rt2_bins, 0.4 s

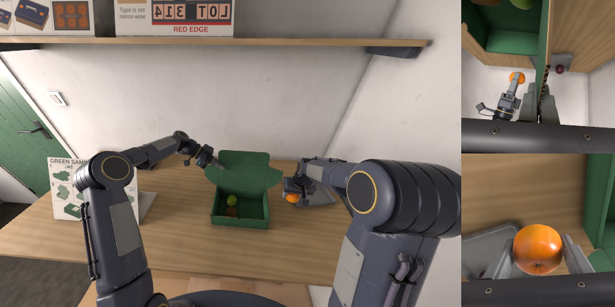R 510 -221 985, 23 -2 -97, 5 100 0, 58. L 581 103 1071, 0 -82 -57, 100 0 0, 3. Base. Camera 53 15 1556, 79 8 -61, 10 -100 0

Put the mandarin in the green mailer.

0 127 201 125 127 130 136 126 128 128 128 128 128 128 245 128 128 128
